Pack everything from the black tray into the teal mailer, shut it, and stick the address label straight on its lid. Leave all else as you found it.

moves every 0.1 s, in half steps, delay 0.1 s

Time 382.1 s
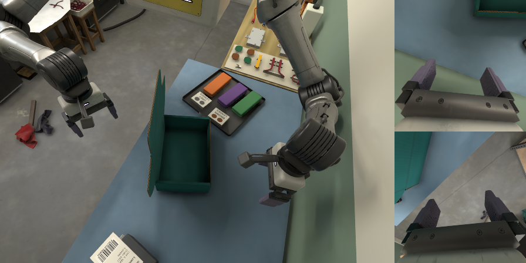C558 R438635339512599489422502437094e369600395 L553628296485599493516510598094e602616361

hold
R500498500 L500498500
R500490500e500490500 L500490500e500490500
R500478500e500478500 L500478500e500478500
R500466500e500466500 L500466500e500464500
R500458500e500458500 L500458500e500458500
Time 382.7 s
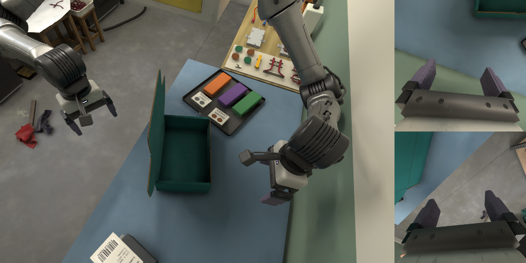C558 R438631340512599489422502437094e369598395 L553625296485599493516510598094e602613361

R500450500e499452498 L500450500e499454498
R500444500e499450498 L500444500e500452496
R500450500e499454498 L500450500e501454497
R500456500e500456500 L500456500e500456500
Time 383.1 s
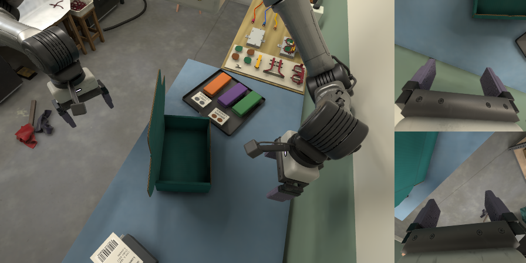C558 R438621340512599489422502437094e369588395 L553614296485599493517510598094e602604361

R500458500e500458500 L500458500e498458501
R500456500e500456500 L500456500e500456500
R500458500e500458500 L500458500e500456500
R500458500e500458500 L500458500e500456500
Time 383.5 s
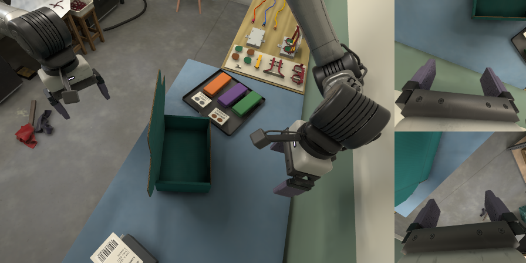C558 R438612339512599489422502437094e369579395 L553605296485599493516510598094e602595360

R500458500e500458500 L500458500e500458500
R500460500e500458500 L500460500e500458500
R500458500e500458500 L500458500e500458500
R500456500e500458500 L500456500e500458500
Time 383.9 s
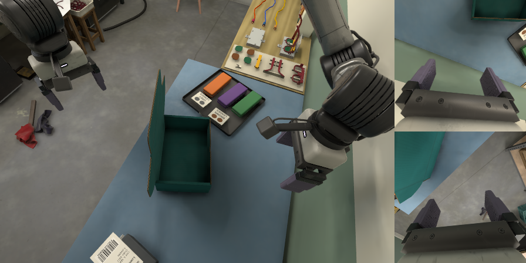C558 R438603339512599489422502437094e369570395 L553597296485599493516510598094e602586361

R500458500e500458500 L500458500e500458500
R500460500e500458500 L500460500e500458500
R500462500e500458500 L500460500e500458500
R500458500e500458500 L500458500e500458500
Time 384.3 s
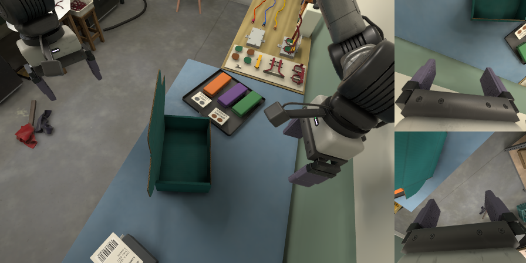C558 R438593340512599489422502437094e369560395 L553587296485599493516510598094e602576361

R500458500e500458500 L500458500e498458501
R500456500e500458500 L500458500e498458501
R500458500e500458500 L500458500e500456500
R500462500e501460502 L500462500e501458502
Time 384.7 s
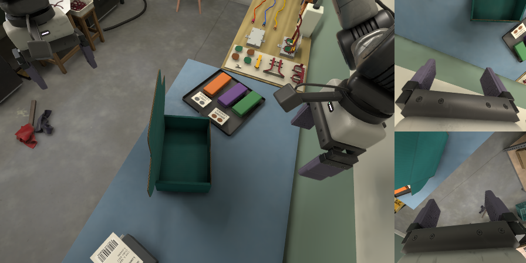C558 R438585339512599489422502437094e369551395 L553578296485599493516510598094e602567361

R500472500e502464504 L500470500e500462504
R500484500e501476502 L500484500e500476504
L500494500
R500498500
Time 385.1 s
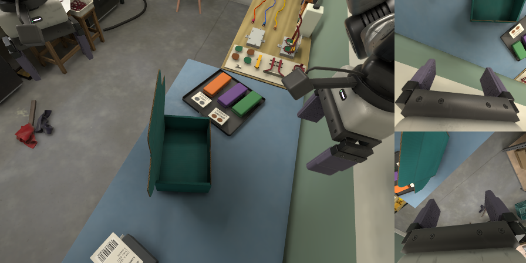C558 R438581339512599489422502437094e369546395 L553574296485599493516510598094e602562361

hold
hold
hold
R499504507501496497500 L500508513501502502500e517490512
R498512514502492495500 L500518529503502505500e536480525
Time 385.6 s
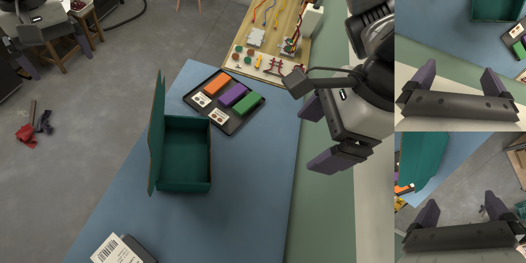C558 R438581339512599489422502437094e369546395 L553574296485599493516510598094e602562361

R496522524503484492500 L501532555504504509500e555470543
R495530533504478489500 L500542572506506513500e553482562
R494534540504474485500 L500552586508510516500
R508490488499508503500 L503498501500500500500
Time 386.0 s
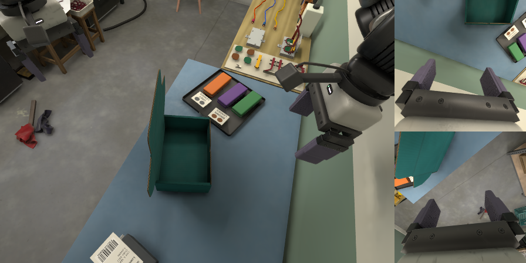C558 R436585344518598492429507430094e366547400 L552578302482598494518509598094e609558366

hold
hold
hold
L500500500
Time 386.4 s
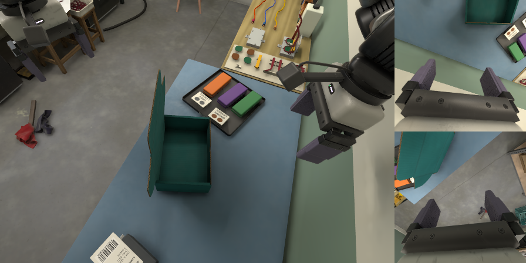C558 R437583342516598491427506432094e367547398 L553578303482598494518509598094e609558367

R501500502500498500500 L491506500496500502500
R501506506501494497500 L473516504492500506500
R499512516502490495500 L448532511483502512500
R496520526502486490500 L423546515477502517500
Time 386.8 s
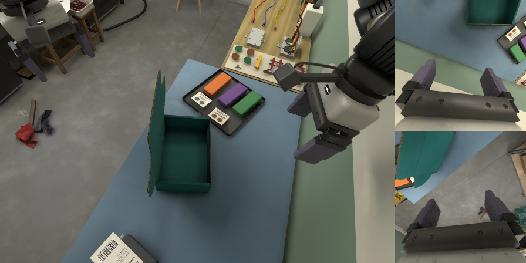C558 R438584343517598492428507431094e367547399 L550579303480598492518512598094e608560367

R498526534502480486500 L419554526476504520500
R496532539501476484500 L434556543481506522500
R497534546501472484500 L466556564493508519500
R496534548501472482500 L499552584506508517500
